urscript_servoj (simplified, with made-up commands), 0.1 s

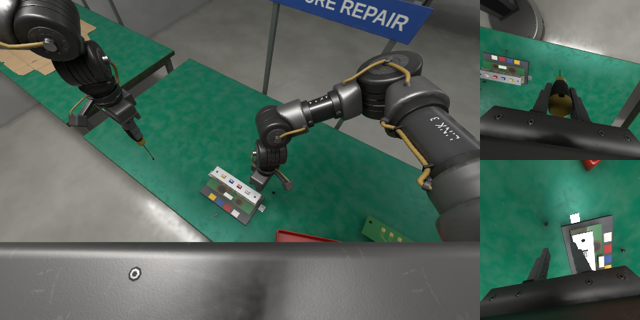R joints 80 8 -116 105 -65 -17 131, 401 -79 871, 0 0 -100, -81 58 0, 40. L joints 112 42 -120 117 -70 9 125, 471 300 1074, -1 0 -100, 60 80 0, 32. Torso joints 849. Base. Head 0 60. Camera 117 -1 1528, 50 0 -87, 0 -100 0
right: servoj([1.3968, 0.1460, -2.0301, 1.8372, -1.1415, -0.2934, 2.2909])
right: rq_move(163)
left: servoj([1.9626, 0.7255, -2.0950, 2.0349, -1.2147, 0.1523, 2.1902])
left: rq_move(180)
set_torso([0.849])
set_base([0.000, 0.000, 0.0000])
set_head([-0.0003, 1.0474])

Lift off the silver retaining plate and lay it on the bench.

right: servoj([1.3922, 0.0245, -1.9974, 1.7270, -1.1686, -0.2452, 2.3147])
right: rq_move(144)
left: servoj([1.9640, 0.7254, -2.0941, 2.0363, -1.2154, 0.1533, 2.1918])
left: rq_move(255)
